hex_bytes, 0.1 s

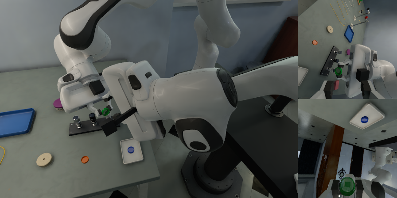R -135 410 358, 53 50 -69, 72 15 67, 25. L -85 329 296, -81 52 29, -39 -83 40, 45. Camera 606, 2 71 71, 100 -3 0

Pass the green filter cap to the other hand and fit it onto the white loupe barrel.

7EB81D7DB83873F875FFF7D480485A7FA7D57FD6F6
